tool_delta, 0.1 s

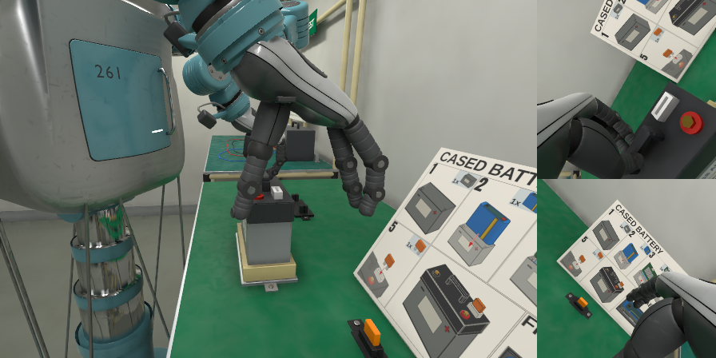R 35 92 249, 0 100 0, 97 0 24, 96, tips 15 -12 123, 21 106 124, 4 106 125. L -6 147 579, -3 95 31, -99 1 -14, 10, tips 16 -34 124, 21 -59 125, 5 -59 125. Base. Camera 345, 1 27 96, 100 -2 0

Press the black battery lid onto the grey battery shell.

R507519504500500500490t500511501i500489501m500489500 L500500500500500500490t500499500i500501500m500501500 B500500500
